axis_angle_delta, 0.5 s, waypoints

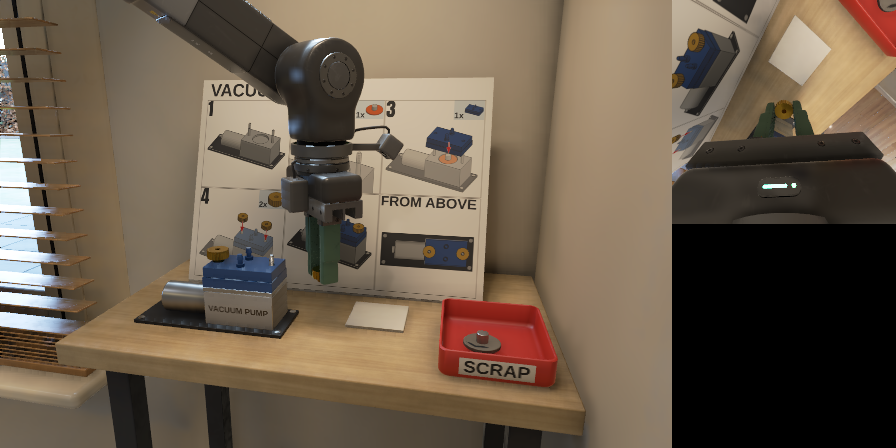R 629 -128 66, 0 0 -100, -23 -97 0, 24. Camera 276 -573 273, 62 74 -26, 76 -64 0

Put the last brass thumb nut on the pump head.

position: -0.5 0.2 4.4; rotation: 0.00 0.00 1.00 65.9; gripper: 0.0
